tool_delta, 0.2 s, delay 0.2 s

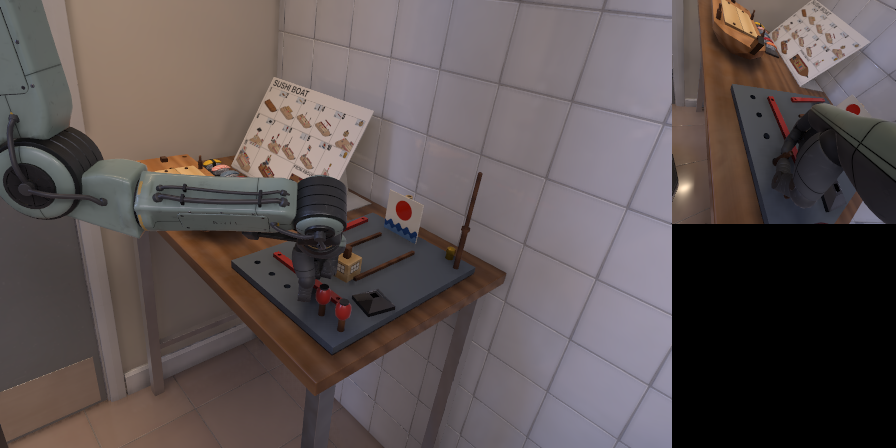R -4 496 679, 0 100 0, 9 0 100, 0, tips 22 41 128, 25 67 131, 8 53 80, -13 49 72. Base. Camera 1372, 5 46 89, 100 -10 0

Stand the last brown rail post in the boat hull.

R503502438500500497499t500503498i500497498m500501496r500501496 B500500500
